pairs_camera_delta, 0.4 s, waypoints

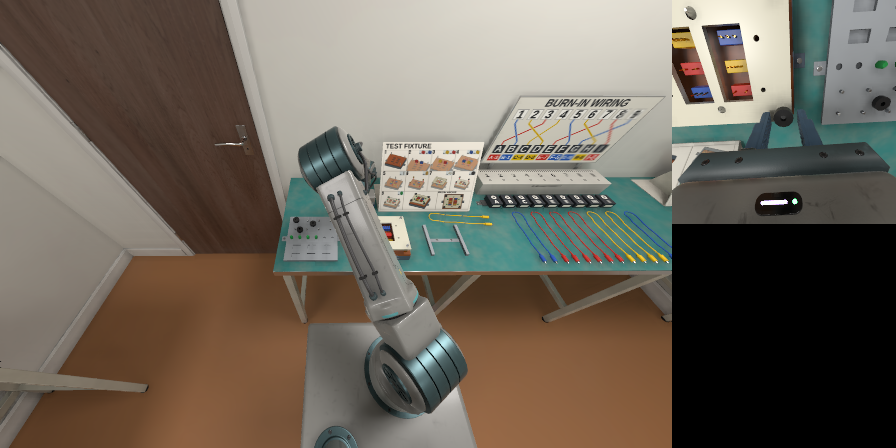R 85 -36 905, -1 63 78, -100 2 -3, 36. Base. Camera 1571, 0 -63 -78

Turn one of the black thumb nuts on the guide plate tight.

position x=+1 y=-1 z=-1 rotation rx=+0.0 ry=-25.9 rz=-31.9 | base forward=+0 left=+0 turn_left=+0.0
